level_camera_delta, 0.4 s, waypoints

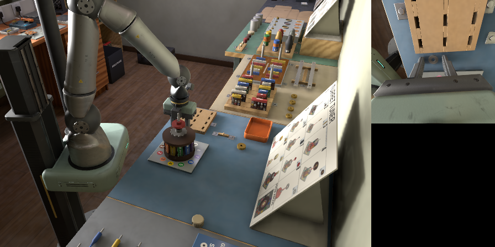R -25 689 959, 0 100 0, 93 0 -36, 42. Base. Camera 703, 0 57 82, 100 1 0

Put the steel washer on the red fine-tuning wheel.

R500501500500500500476 B500500500
